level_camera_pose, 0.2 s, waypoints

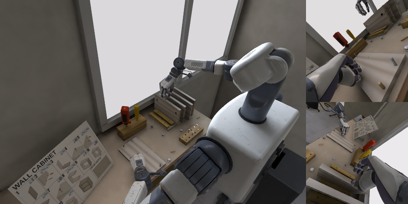R 119 827 1063, -1 100 0, -77 -1 -64, 24, tips 15 27 124, 24 66 126, 6 66 126, -10 40 66, -21 39 59. L -38 997 670, -10 90 42, 21 43 -88, 2, tips 15 -39 124, 24 -56 125, 6 -56 125, -10 -41 66, -21 -39 59. Base. Camera 1031, 2 64 77, 100 -4 0
R530707516499600500423499436024t500500500i500500500m500500500r500500500l500500500 L490749417490590542521543412002t500500500i500500500m500500500r500500500l500500500 B500500500

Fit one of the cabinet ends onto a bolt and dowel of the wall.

R532708517500600500426500433024r500501500l500500501 L490752417490591541521542412021t498519503r500500499
